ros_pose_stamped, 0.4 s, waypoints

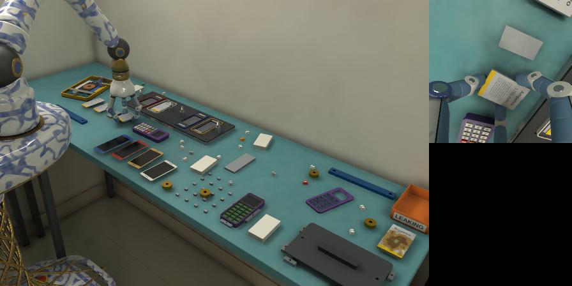R 483 59 821, 0 0 -100, 99 -17 0, 50, tips 0 -32 146, 29 17 147, -30 17 146. Base. Camera -365 -1036 1516, 67 53 -51, 63 -77 2
pose: {position: {x: 0.4826, y: 0.0589, z: 0.8206}, orientation: {x: -0.763, y: -0.646, z: -0.001, w: 0.000}}
gripper: {position: 0.0501}
thumb: {thumb_x: 0.0000, thumb_y: -0.0318, thumb_z: 0.1462}
index: {index_x: 0.0285, index_y: 0.0166, index_z: 0.1466}
middle: {middle_x: -0.0299, middle_y: 0.0171, middle_z: 0.1462}
base: {forward: 0.0000, left: 0.0000, turn_left: 0.000}

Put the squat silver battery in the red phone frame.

pose: {position: {x: 0.4826, y: 0.0589, z: 0.8606}, orientation: {x: -0.763, y: -0.646, z: -0.001, w: 0.000}}
gripper: {position: 0.0350}
thumb: {thumb_x: 0.0000, thumb_y: -0.0299, thumb_z: 0.1462}
index: {index_x: 0.0232, index_y: 0.0143, index_z: 0.1456}
middle: {middle_x: -0.0248, middle_y: 0.0156, middle_z: 0.1453}
base: {forward: -0.0002, left: 0.0002, turn_left: 0.000}
